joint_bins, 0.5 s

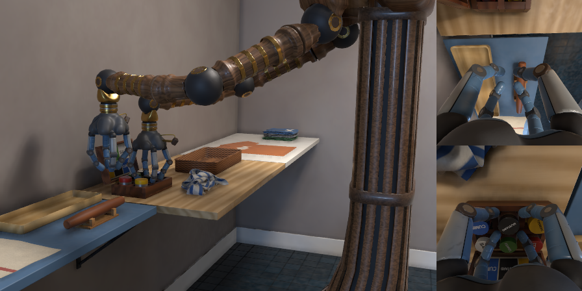R joints -9 60 -71 50 55 -84 11, 733 174 61, 0 0 -100, 72 69 0, 64, tips 0 -42 178, 41 0 178, 0 42 178, -42 -1 178. L joints 54 64 -82 80 63 -93 67, 751 423 147, 0 0 -100, -72 -69 0, 33, tips 0 26 179, 26 0 179, 0 -26 179, -27 0 179. Torso joints 465. Base. Camera -209 1913 494, 35 -92 -16, -93 -36 1

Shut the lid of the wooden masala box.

128 128 128 128 128 128 128 91 128 127 129 128 128 128 128 128 128 127 128 129 128 128 128 128 128 128 128 25 128 126 127 125 128 126 128 131 126 132 128 127 128 128 128 128
